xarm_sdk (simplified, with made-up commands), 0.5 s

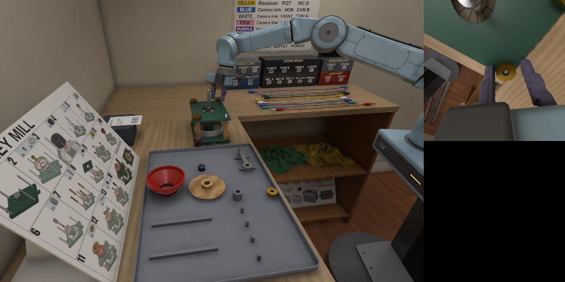R 753 -194 118, 12 19 -97, 84 -54 0, 36. Camera 710 713 451, 8 -86 -50, -100 -9 0
arm.set_servo_cartesian([753.5, -193.5, 118.0, 179.9, -13.2, 57.6])
arm.set_gripper_position(431)

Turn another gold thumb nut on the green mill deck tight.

arm.set_servo_cartesian([752.9, -197.1, 117.5, 180.0, -13.1, 64.8])
arm.set_gripper_position(277)
